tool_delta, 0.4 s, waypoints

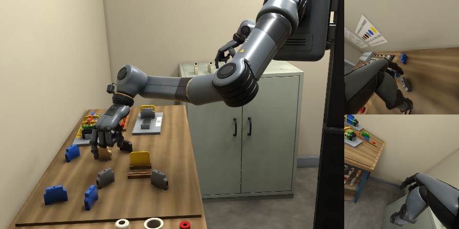R 258 374 1805, 0 100 1, -93 0 38, 47, tips 16 3 123, 27 89 125, 6 44 75, -13 40 67. L -209 439 979, 0 100 0, 58 0 82, 48, tips 16 -3 123, 27 -90 125, 6 -44 75, -13 -40 66. Base. Camera 546, -1 33 94, 100 5 0

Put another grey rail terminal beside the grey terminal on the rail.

R500500500500500500499t500500500i500500500m500500500r500500500 L479457518500500491501t500500500i500500500m500500500r500500500 B500500500
